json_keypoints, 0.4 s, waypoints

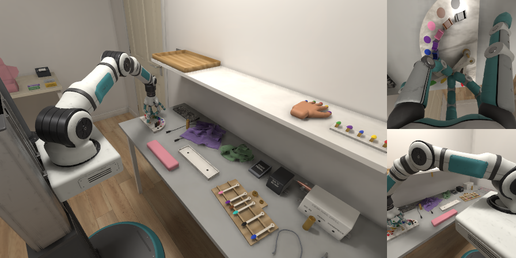R 609 426 65, -2 -1 -100, -39 92 0, 7, tips 0 -11 133, 105 -34 136, 7 9 133, -7 9 134, -103 -34 137. Base. Camera 17 -599 745, 58 59 -57, 73 -68 4
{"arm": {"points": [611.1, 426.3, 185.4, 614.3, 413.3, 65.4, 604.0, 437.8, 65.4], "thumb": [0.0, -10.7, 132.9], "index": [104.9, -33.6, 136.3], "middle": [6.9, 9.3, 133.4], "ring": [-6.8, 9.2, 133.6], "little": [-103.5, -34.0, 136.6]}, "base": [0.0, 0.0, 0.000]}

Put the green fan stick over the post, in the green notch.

{"arm": {"points": [609.7, 426.9, 168.5, 613.6, 416.3, 48.6, 605.6, 434.6, 48.4], "thumb": [0.0, -8.8, 131.5], "index": [107.9, -34.5, 133.7], "middle": [5.0, 8.1, 132.2], "ring": [-5.0, 7.1, 131.6], "little": [-103.5, -34.1, 136.5]}, "base": [-0.1, -0.2, 0.000]}
